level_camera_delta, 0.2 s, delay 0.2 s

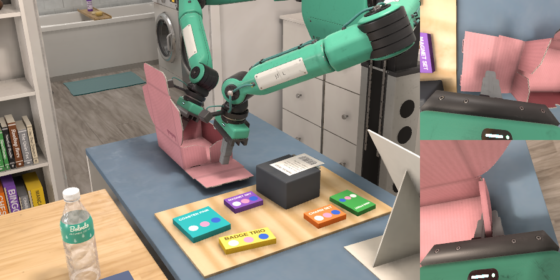R -142 654 1571, -48 83 -27, -40 7 91, 9. L 10 611 1295, -21 97 10, -39 -17 91, 0. Base. Camera 676, -2 39 92, 100 5 0

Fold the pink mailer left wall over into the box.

R498503501496501499491 L503505418531502504500 B500500500
